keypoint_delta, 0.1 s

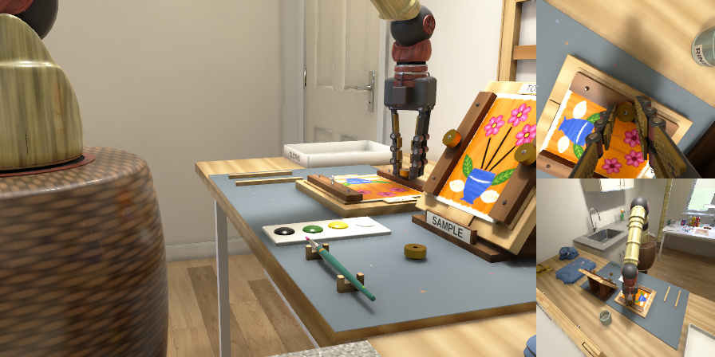R 282 198 1030, 1 100 1, 75 0 -66, 29. Base. Camera 270, 0 21 98, 100 1 0

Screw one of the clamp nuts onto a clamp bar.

R499499499490499510510499493 B500500500
